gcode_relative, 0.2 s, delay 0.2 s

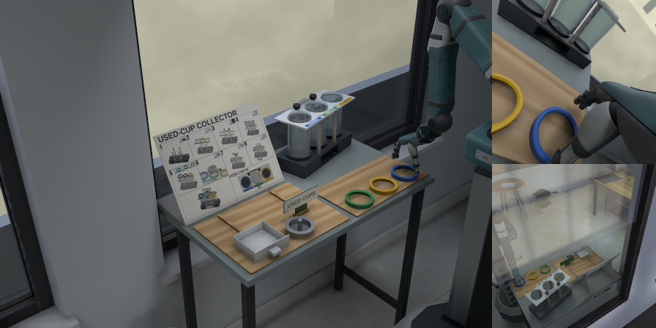R -37 -375 59, -1 0 -100, -28 -96 0, 96, tips 15 -12 123, 21 105 124, 4 106 126. Base. Camera 1557 540 1077, -58 -64 -50, -73 68 -3

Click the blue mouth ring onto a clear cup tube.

G91 G1 X0.3 Y-0.2 Z-11.8
